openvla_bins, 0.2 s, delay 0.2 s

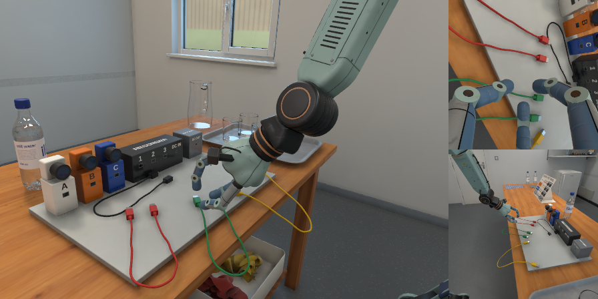R -34 87 579, -65 59 48, -2 -64 77, 30, tips 0 -23 146, 20 11 146, -20 12 147. Base. Camera 389, 5 -94 -34

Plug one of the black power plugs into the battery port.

117 118 145 131 152 146 53 128 128 128 128 128 128 128 128 128 128 128 128
